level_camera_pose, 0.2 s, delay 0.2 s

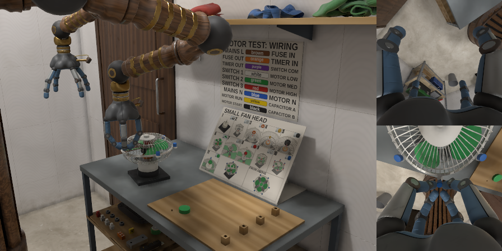R -250 452 1263, 0 100 0, 21 0 -98, 17, tips 0 -21 178, 21 2 178, 0 16 176, -16 0 175. L -574 310 1640, 0 100 0, 77 0 -64, 195, tips 0 110 179, 110 0 179, 0 -110 179, -110 0 179. Base. Camera 634, 0 28 96, 100 1 0
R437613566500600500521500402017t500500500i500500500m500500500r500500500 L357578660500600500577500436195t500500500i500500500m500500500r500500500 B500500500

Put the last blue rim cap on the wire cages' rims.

R438615566500600500521500402002t500503498i496496498
